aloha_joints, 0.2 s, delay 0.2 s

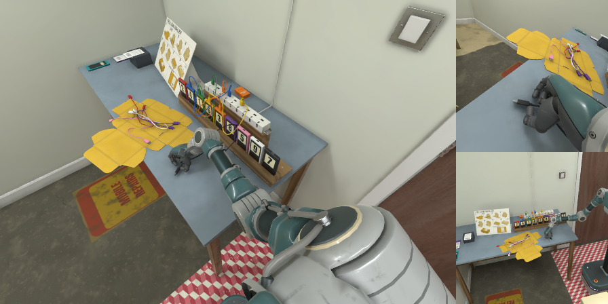R joints 28 12 7 59 41 -64 -30, 628 -212 799, -8 30 -95, 97 26 0, 10, tips 18 29 106, 18 65 108, 6 43 74, -10 40 66, -22 39 60. Torso joints 793. Base. Head -39 50. Camera 113 -52 1509, 49 -40 -77, -63 -77 0
[0.484, 0.215, 0.121, 1.034, 0.719, -1.111, -0.520, 0.10, 0.018, 0.029, 0.106, 0.018, 0.065, 0.108, 0.006, 0.043, 0.074, -0.010, 0.040, 0.066, -0.022, 0.039, 0.060, 0.793, 0.000, 0.000, 0.000, -0.688, 0.878]

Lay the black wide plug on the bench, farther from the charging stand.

[0.485, 0.230, 0.114, 1.126, 0.707, -1.186, -0.463, 0.10, 0.018, 0.028, 0.107, 0.017, 0.064, 0.107, 0.006, 0.043, 0.074, -0.010, 0.040, 0.066, -0.021, 0.038, 0.059, 0.793, 0.000, 0.000, 0.000, -0.688, 0.878]
